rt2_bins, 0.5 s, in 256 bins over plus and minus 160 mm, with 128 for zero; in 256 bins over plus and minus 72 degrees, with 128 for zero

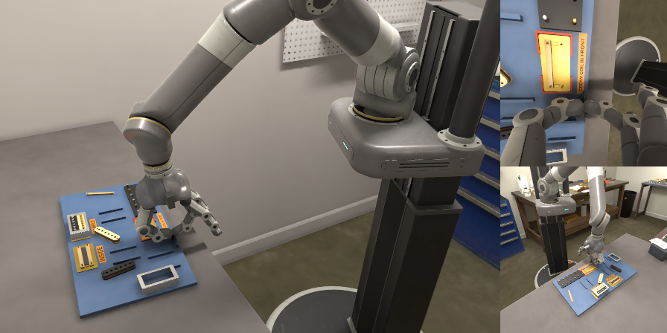R 562 142 904, -11 -4 -99, -95 -30 12, 0, tips 0 -12 158, 30 95 176, 0 8 161, -30 95 176. Base. Camera 514 965 1566, -13 -85 -51, -99 12 4

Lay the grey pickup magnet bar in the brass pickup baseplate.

0 129 128 127 124 141 127 255 128 128 128 128 128 128 128 128 128 128 128 128 128 128 128
